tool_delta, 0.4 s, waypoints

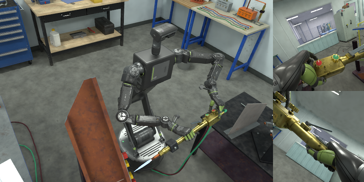R 442 1144 871, 63 56 -53, 41 -82 -39, 0, tips 76 58 100, 20 33 82, 6 28 75, -8 25 73, -19 26 73. L 600 1066 1041, -9 86 -50, -47 40 78, 39, tips 16 -11 125, 16 -85 126, 7 -45 62, -10 -43 56, -22 -41 51. Base. Camera 2141, 4 65 76, 100 -6 0

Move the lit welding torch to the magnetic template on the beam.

R549440527502488510500t492521490i500498497m500501496r500500497l502500495 L428522548496509512485t503463491i503537492m500500500r500500500l501500501 B500500500
